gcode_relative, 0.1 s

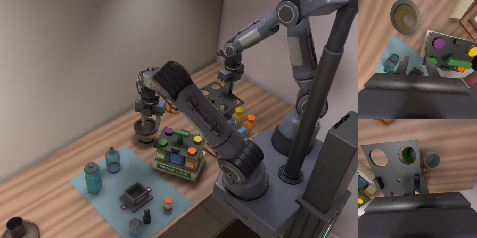R 437 -200 958, 0 0 -100, -9 -100 0, 11. L 499 196 961, 0 0 -100, -84 -54 0, 46. Base. Camera -390 962 2092, 51 -53 -68, -70 -72 4

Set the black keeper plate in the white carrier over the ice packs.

T1 G91 G1 X0.0 Y0.0 Z0.0 A0.0 B0.0 C0.0 S0.1
M100 (base) -3.6 -0.8 2.9
